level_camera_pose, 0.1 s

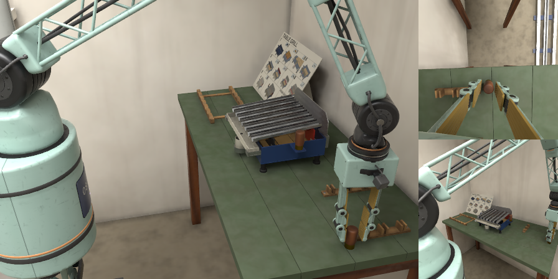R 349 740 824, 0 100 0, -100 0 -3, 43. Base. Camera 795, -1 49 87, 100 3 0
R587685456500600500400500497043 B500500500

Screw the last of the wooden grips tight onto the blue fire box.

R587685456500600500400500497021
